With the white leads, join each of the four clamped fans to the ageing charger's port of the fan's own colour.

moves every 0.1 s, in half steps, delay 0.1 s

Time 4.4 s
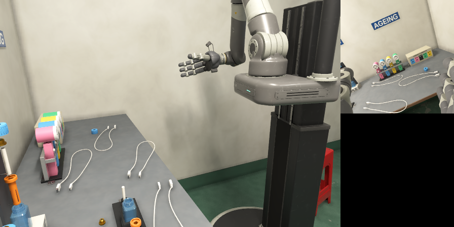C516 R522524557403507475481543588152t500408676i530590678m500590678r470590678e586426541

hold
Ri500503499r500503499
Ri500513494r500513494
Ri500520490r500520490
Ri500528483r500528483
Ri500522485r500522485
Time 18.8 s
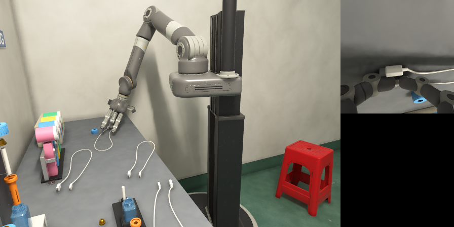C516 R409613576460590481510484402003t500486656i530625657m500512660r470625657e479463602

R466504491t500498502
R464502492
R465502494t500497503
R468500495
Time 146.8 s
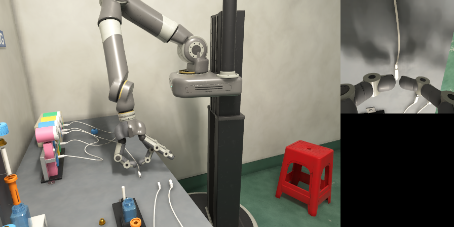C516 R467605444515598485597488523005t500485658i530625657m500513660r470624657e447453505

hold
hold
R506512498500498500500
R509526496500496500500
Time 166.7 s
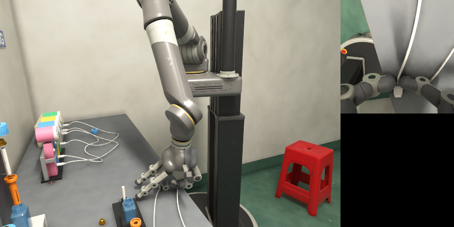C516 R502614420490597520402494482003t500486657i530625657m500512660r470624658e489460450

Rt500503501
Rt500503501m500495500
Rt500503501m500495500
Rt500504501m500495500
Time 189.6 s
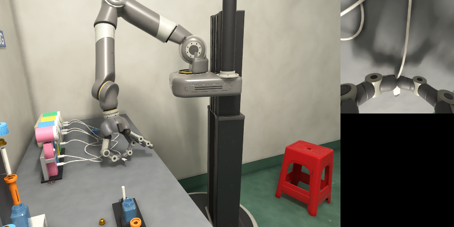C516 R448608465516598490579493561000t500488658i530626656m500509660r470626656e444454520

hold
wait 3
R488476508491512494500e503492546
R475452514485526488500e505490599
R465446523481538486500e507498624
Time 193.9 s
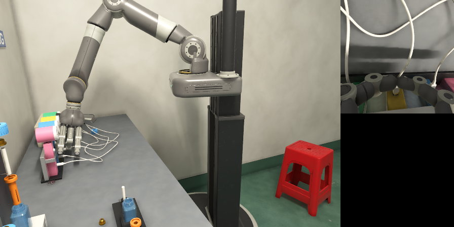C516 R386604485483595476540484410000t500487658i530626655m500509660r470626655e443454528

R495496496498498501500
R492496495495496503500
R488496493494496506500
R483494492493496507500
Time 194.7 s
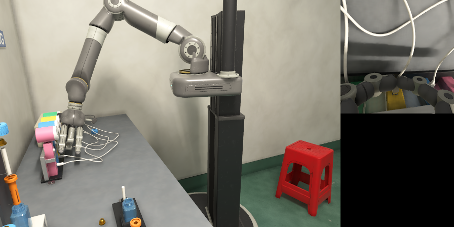C516 R386605485481594471543481412000t500487658i530626655m500508660r470626655e442456534

hold
hold
R480494492503500501500
R487498494506502498500
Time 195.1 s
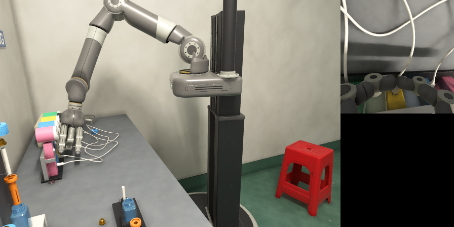C516 R385605485482594471542481411000t500487658i530626655m500508660r470626655e442456533

R494502499508502497500
R501502504507502496500
R506500506505502497500
R508498505503500498500
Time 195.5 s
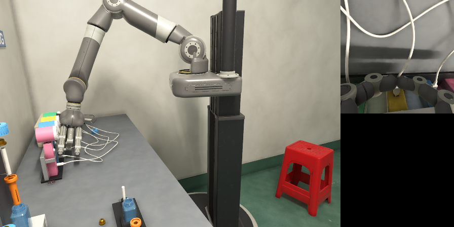C516 R386605486483596476540484410000t500488658i530626655m500509660r470626655e443455528

R507498503
hold
hold
hold
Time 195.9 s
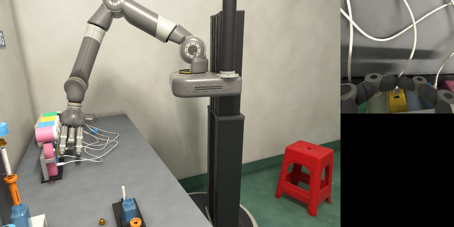C516 R387605486484596476540484410000t500488658i530626655m500509660r470626655e443454528

R502500499487500494500
R499500498476500489500
R495498503480500492500
hold
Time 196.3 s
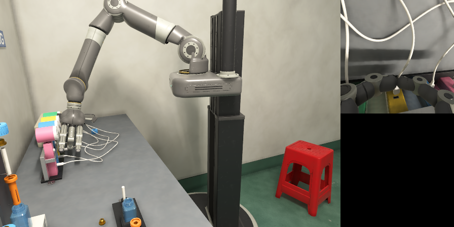C516 R387605486489593466539472412000t500488658i530626655m500509660r470626655e441459541

R498500494
R496502498
R496502501
R496502501
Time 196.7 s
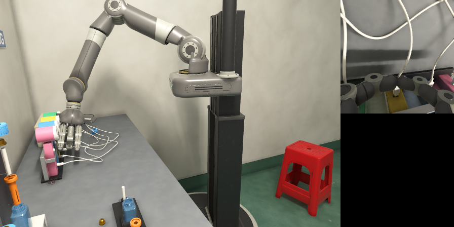C516 R386605485489593465539472413000t500488658i530626655m500509660r470626655e441460542

R496500498500500500500
R496496498498500501500
R496494498498498501500
R495492496
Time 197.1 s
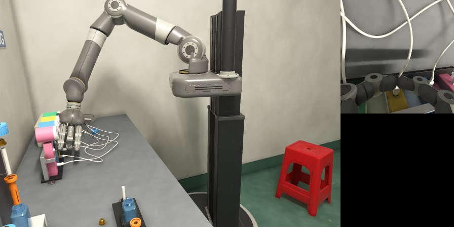C516 R386605485488593464540471413000t500488658i530626655m500509660r470626655e441460543

hold
hold
hold
R498500501502502499500
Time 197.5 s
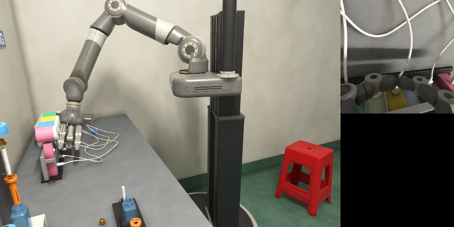C516 R386604485488593464540471413000t500487658i530626655m500509660r470626655e441460543

R499504503
R502502503501502497500e500498488
Re501496490
hold
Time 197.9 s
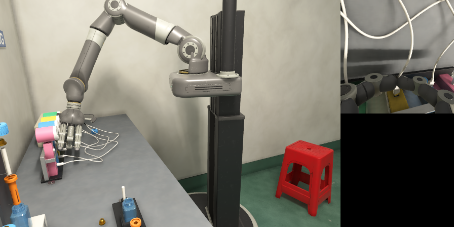C516 R386605485489593465539471413000t500488658i530626655m500509660r470626655e441459541

hold
R497500499
R496500498
R496498498
R496496498500498500500
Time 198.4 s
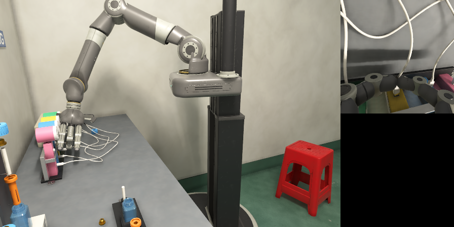C516 R386605485489593465539471413000t500488658i530626655m500509660r470626655e441459541

R496494498
R495492496500498500500
hold
R494496499500500500500
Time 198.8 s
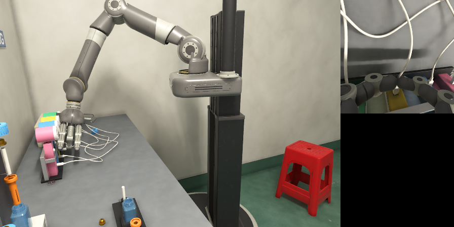C516 R386604485488593464541471413000t500487658i530626655m500509660r470626655e441459542

R494496499
hold
R494496499500500500500
R493496497499498503500
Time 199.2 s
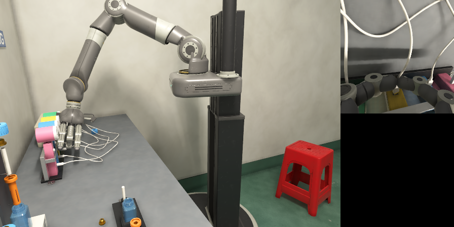C516 R386604485488593464540471413000t500487658i530626655m500509660r470626655e441459542

R491496494499498506500
R487494492500496507500
R482494490504494509500
R478492488505496511500
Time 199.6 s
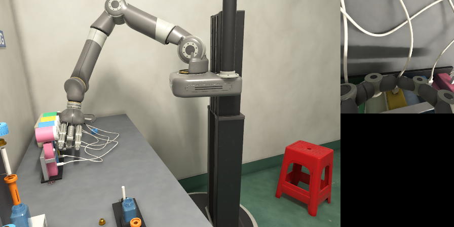C516 R385604485486592464543473414000t500487658i530626655m500509660r470626655e441459542

R474490486504498509500
R472490487
R472490487501498504500
hold
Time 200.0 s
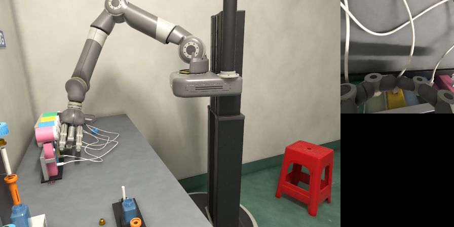C516 R385604485484593466544476414000t500487658i530626655m500508660r470626655e442458540

hold
R480492492497500502500
R488494496493500497500
R493496497496502493500
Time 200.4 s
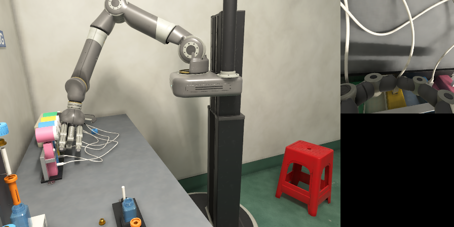C516 R385604485484593466544476414000t500487658i530626655m500508660r470626655e442458541

R497498499498506489500
R500502500487506487500
R498504501475506488500
R494500506480504492500
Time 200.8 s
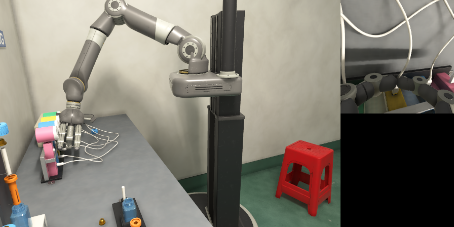C516 R386604484490591459538465415000t500487658i530626655m500508660r470626655e441464551

R493496504
R494494499r500499501
R493494500498502497500
R494494499
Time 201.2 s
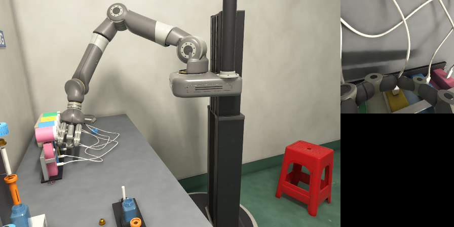C516 R386604485491588453537459417000t500487658i530626655m500509660r470626656e441466554

hold
hold
R497498502498504501500
R501500502497506507500
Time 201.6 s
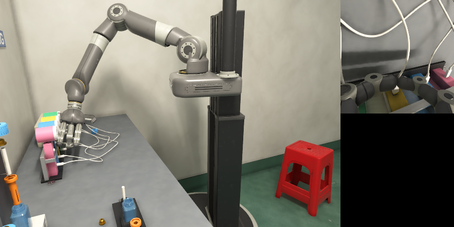C516 R386604485491588453537459417000t500487658i530626655m500509660r470625656e441466555

R506502501495506508500r500501499
R507506500495504508500
hold
hold
